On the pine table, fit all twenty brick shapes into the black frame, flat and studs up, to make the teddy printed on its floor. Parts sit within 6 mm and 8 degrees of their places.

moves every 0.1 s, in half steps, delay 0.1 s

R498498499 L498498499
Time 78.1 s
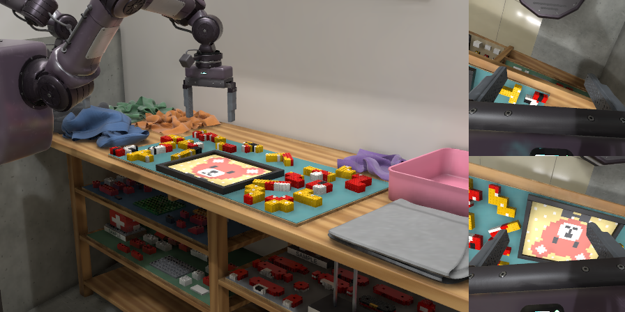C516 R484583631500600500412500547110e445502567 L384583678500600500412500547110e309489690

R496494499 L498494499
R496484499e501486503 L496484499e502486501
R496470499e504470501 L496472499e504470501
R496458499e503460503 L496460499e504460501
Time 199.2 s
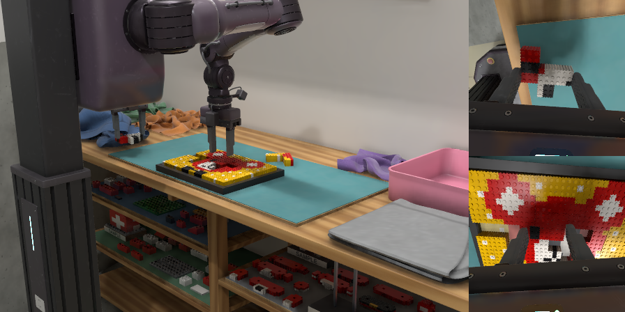C516 R494618675500600500583500444052e527517616 L421614713500600500592500540070e352522714

R599498526500456500500e500490497 L577496435499592499500e594486549
R599498526500456500500e496484502 L577498435499592499500e602484546
R599498526500454500500e490482507 L574496438500592500500
R597500527501454499500 L575498436500592500500
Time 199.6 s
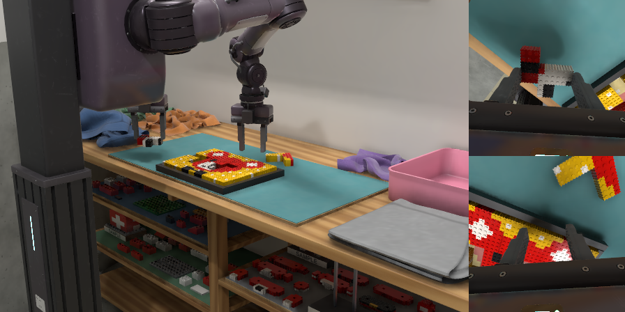C516 R516618681500600499597500476041e526513616 L439614699500600500595500469070e375519724

R590508523501458499500 L577498435500592497500
R579514521500464500500 L577498435499592499500e621490505
R559514513500474500500e488530519 L577498438500592500500e623486497
R539508508503482500500e492528512 L577498438501592499500e617490483
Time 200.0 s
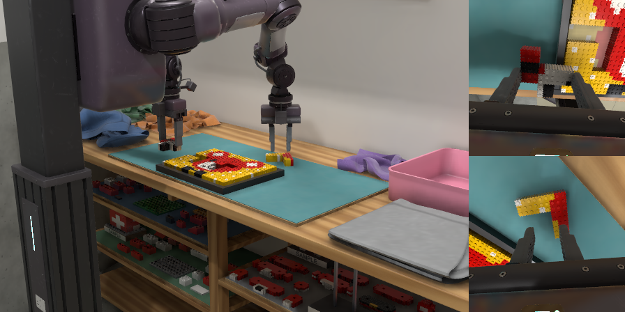C516 R534620687500600499600500502034e524516620 L456614685500600500551500414070e402517725

R518504501501490499500e493516507 L577498435500592497500e611492474
R504498498 L575498436499592499500
R497498497500500500500 L574498438500592500500
L574500438500590500500
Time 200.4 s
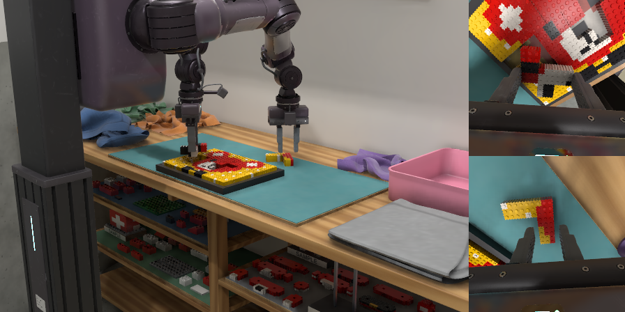C516 R536621687500600500600500507034e523517620 L473614671500600500482500402070e425515718

L570506442500584500500
R500498497 L562512448500576497500
L544512461500556497500
L529508475500538500500
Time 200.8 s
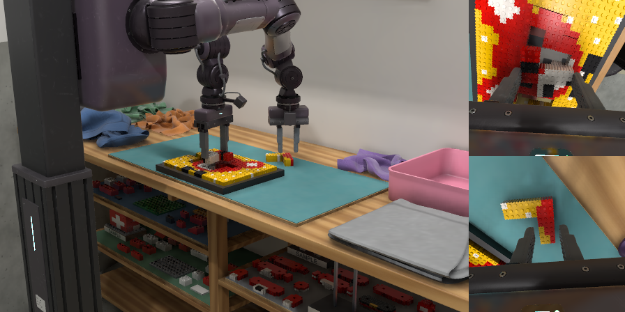C516 R536621687500600500600500507034e523517621 L487616660500600500432500427070e441514708

L514504488500520500500
hold
hold
hold
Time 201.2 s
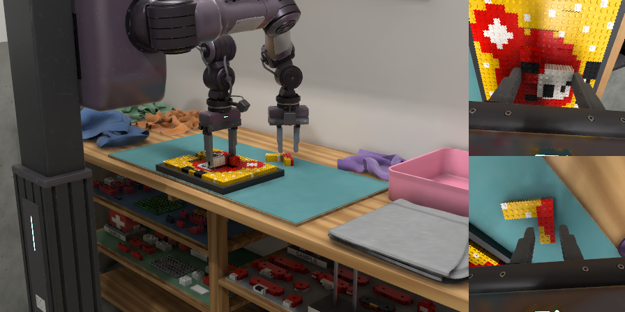C516 R536621687500600500600500507034e523517620 L489617659500600500426500433070e443515706

hold
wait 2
R496500496 L497500500
hold
hold
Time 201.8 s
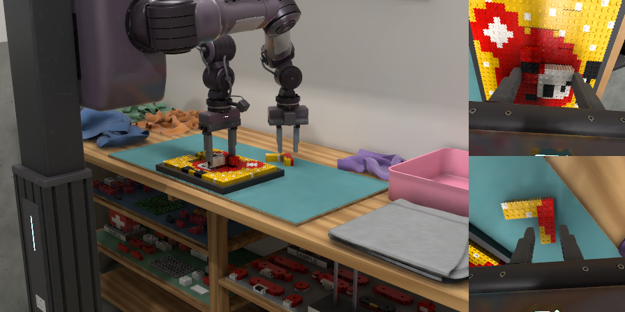C516 R536621687500600500600500507034e523517620 L489617659500600500426500433070e443515706

hold
R499504499 L499502499
R499510499 L499508499
R499512499 L499512499
R499510499 L499514499
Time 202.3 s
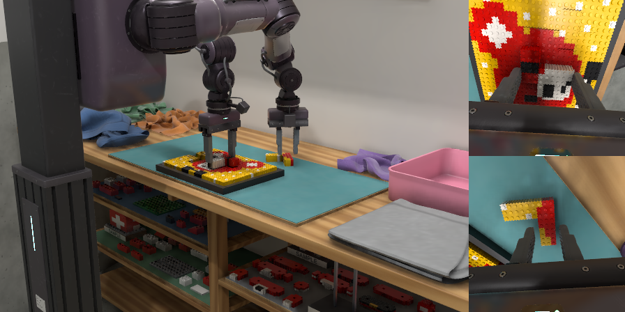C516 R536623687500600500600500507034e523519621 L489619659500600500426500433070e443516706

R497510497e496522504 L499514499
R498508496e499524501 L499514499e504504498
R498504496 L499510499
L500506500
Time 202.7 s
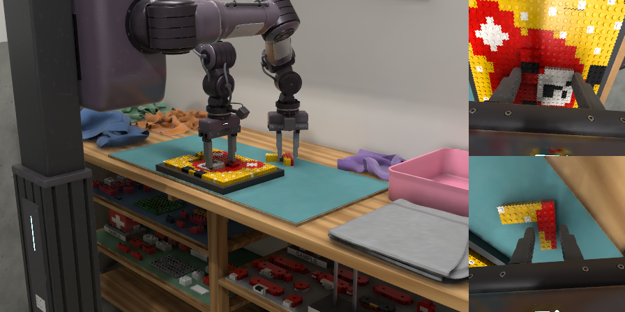C516 R536625687500600500600500507034e523521621 L489622659500600500426500433070e444517706

R496500499
hold
hold
R500498497500500500466 L499498499500500500510
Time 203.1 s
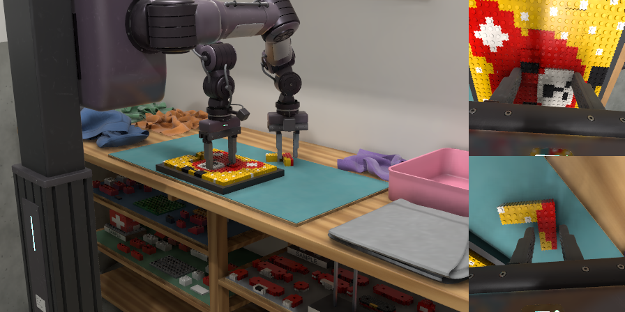C516 R536626687500600500600500507034e523522621 L489622659500600500426500433070e444517706

L499498499500500500506
hold
hold
hold
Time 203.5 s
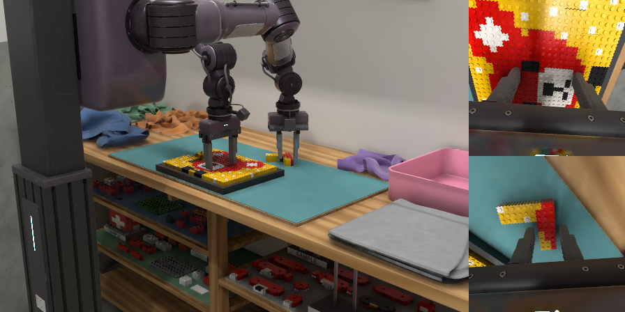C516 R536625687500600500600500507023e523522621 L489622659500600500426500433080e444517706

hold
R497496497 L499496499
R497484497 L499482499
R499470499 L497466500
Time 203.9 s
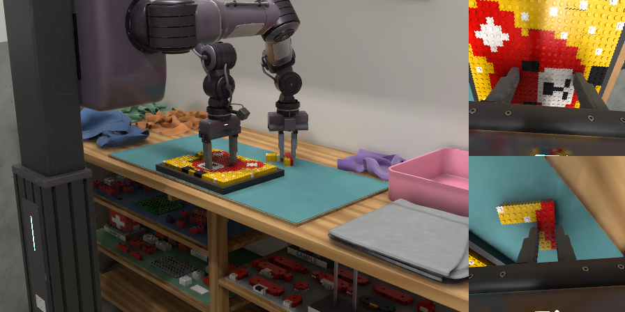C516 R536624687500600500600500507022e523521620 L489621659500600500426500433076e444516706

R497460497 L489462509
R497456497 L480468519
R494462497500502500500 L465474535
R490472496500504500500 L451480553
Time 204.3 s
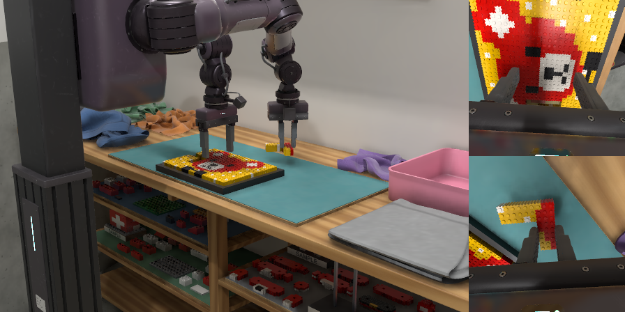C516 R536617687500600500600500507022e524517619 L486614662500600500426500433076e440513708

R473482494500510500500 L442480566
R456490492500516500500 L435482573500500500504
R436496487500524500500 L431488575
R420498483500532500500 L429496576
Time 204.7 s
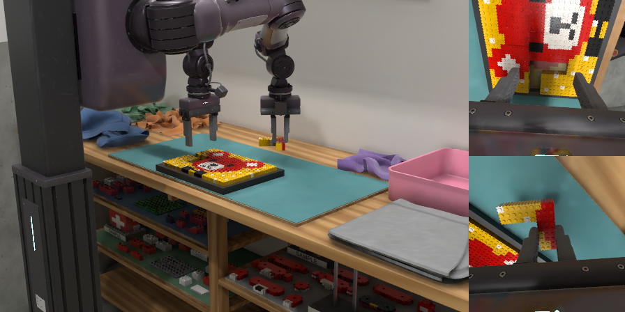C516 R527613685500600500600500494022e527514617 L471610680501600500426500433076e418508720

R413500482500534500500 L432500576e403490525
R414500481500534500500 L432500576
R414500481500534500500 L432498576
R414498484500534500500e492508512 L432498576
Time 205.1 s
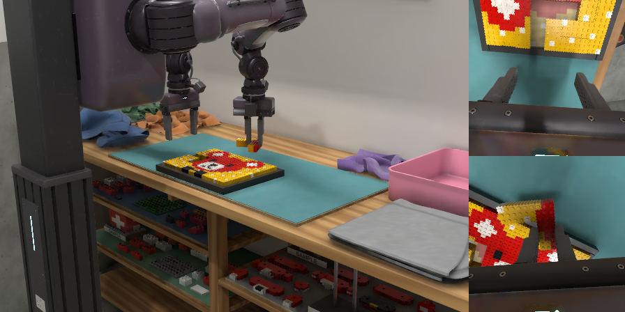C516 R507614682500600500595500468022e527517616 L455610698501600500426500433080e395507725

R414498484500534500500e482494519 L434500575e407518498
R414500481499534501500e480496522 L435500573e406528492
R416500482499534501500e480494522 L438498568
R417500483500534500500e477494525 L447498560
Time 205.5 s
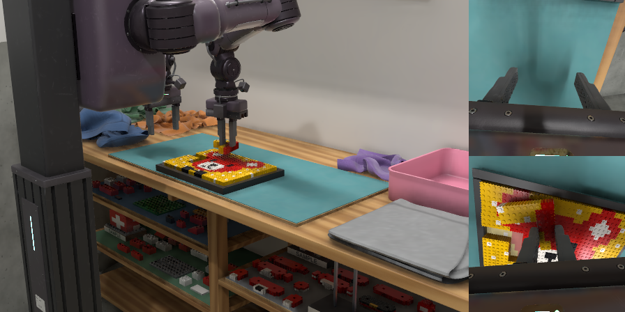C516 R488614679500600499583500444022e523515620 L441610714501600499426500433080e373512723

R423506483500530500500e473508527 L459498544
R431514483500526500500 L473498529
R451514488500522500500 L488498513
R467508491501514501500
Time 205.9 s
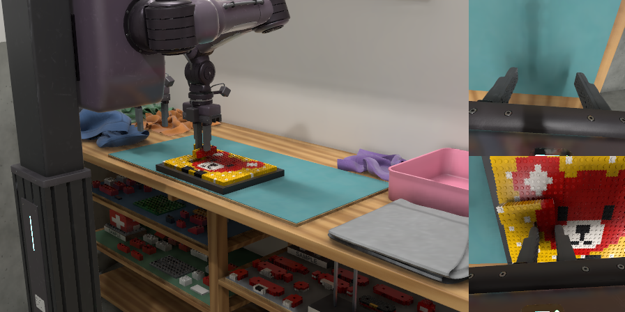C516 R473616676500600499570499428022e518518625 L434610722501600500426500433080e366514720

R483504495501506501500
R494500497
hold
hold
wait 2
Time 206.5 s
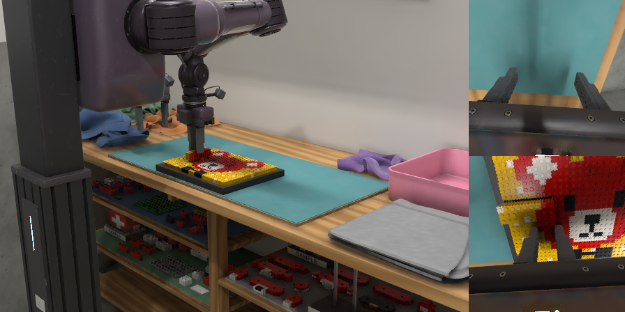C516 R471617676500600500568500427022e517519626 L434610722500600500426500433080e366514720

R503498497 L501498496
hold
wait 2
R499502499500502500500
R499508499
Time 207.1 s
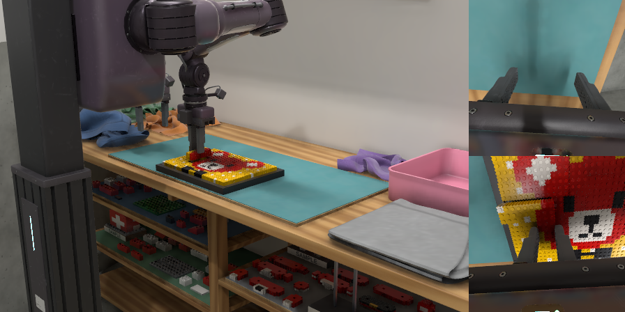C516 R471617676500600500568500426022e518519626 L435610722500600500426500433080e366514720

R499512499
R500514497
R500516497
R500514497
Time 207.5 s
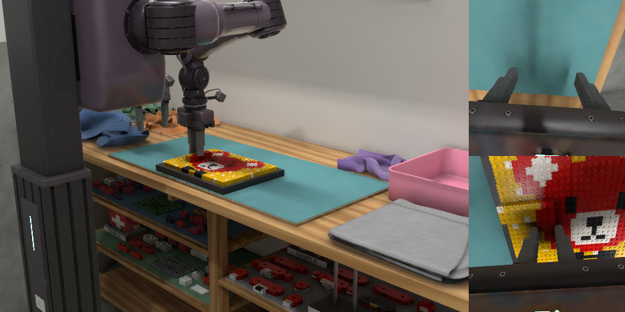C516 R471620676500600500567500426022e517522626 L435610722500600500426500433080e366514720

R500510497
R500506497501500499510
R500502497501500499506
R500500497500500500500
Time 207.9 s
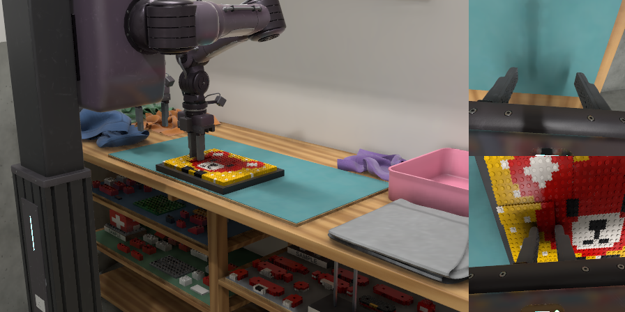C516 R471622676500600500567500426022e517522627 L435610722500600500426500433080e366514720

hold
R500496497
R500482497
R501466496
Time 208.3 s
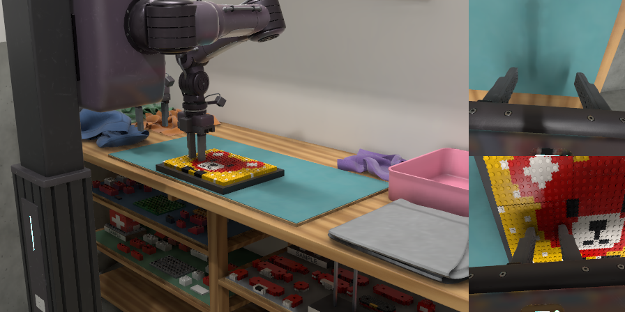C516 R471622676500600500567500426032e517522626 L435610722500600500426500433080e366514720

R508462488
R519466479e518464484
R535474462e524452474
R550478448
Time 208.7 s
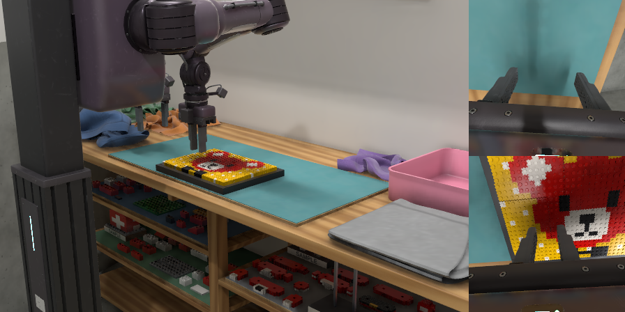C516 R474614673500600500567500426028e521514622 L435610722500600500426500433080e366513721

R563480435
R569482428500500500540
R572490425500500500540
R572496425500500500540
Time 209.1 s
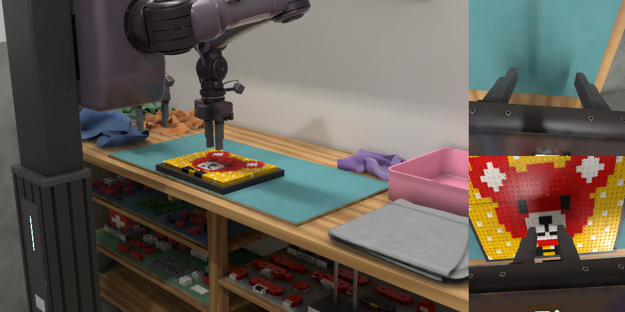C516 R489610659500600500567500426028e534510605 L435610722500600500426500433080e366513720

R574498426500500500540e538490415
R574500426499500499535e532486412
R571500426e526492410
R571498426e522496403
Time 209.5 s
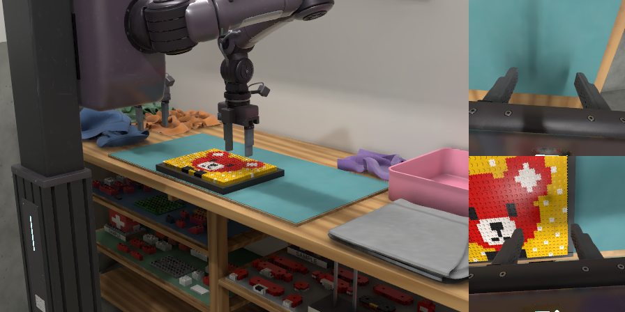C516 R503610644500600500567500426068e540508590 L435610722500600500426500433080e366513720

R574498426e513498403
R574500426e506500402
R574500426e499502404
R571498426e492506408
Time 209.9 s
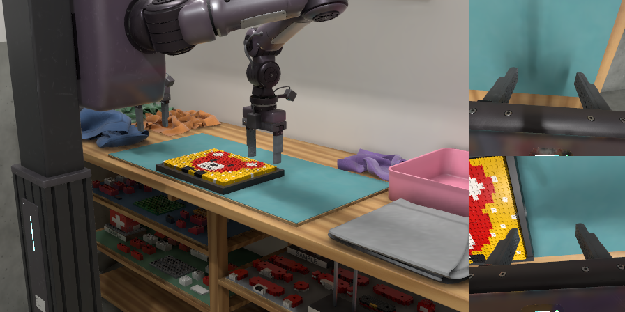C516 R521610626500600500567500426080e543507561 L435611722500600500426500433080e366513720

R565498432e488514416
R557500441e487526425
R543500453
R529500469
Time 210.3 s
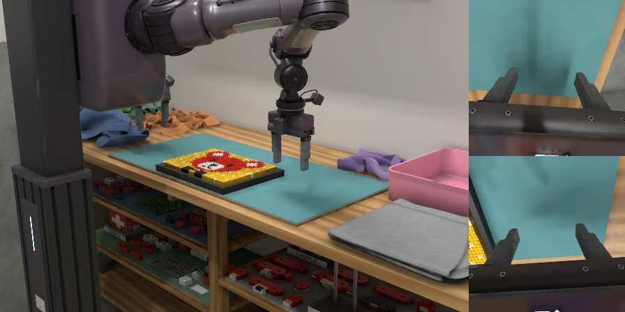C516 R534610614500600500567500426080e541511547 L435610722500600500426500433080e366513720

R514498485500500500500
hold
hold
hold
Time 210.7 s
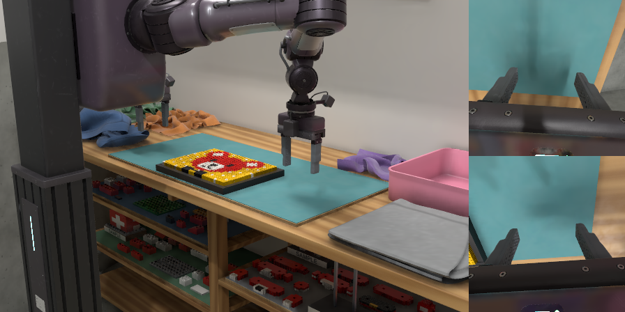C516 R538610610500600500567500426080e539512542 L435610722500600500426500433080e366513721

hold
hold
hold
R499498501
hold
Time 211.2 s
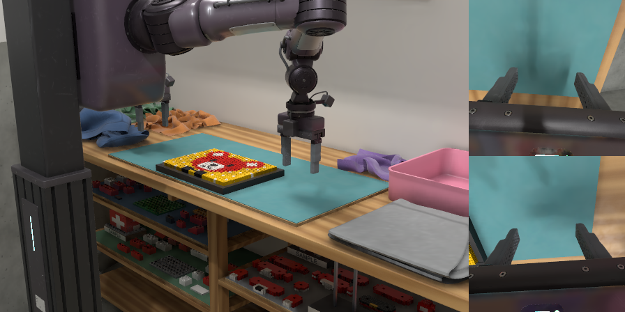C516 R538610610500600500567500426080e539512542 L435610722500600500426500433080e366513720

R499500499
hold
hold
hold
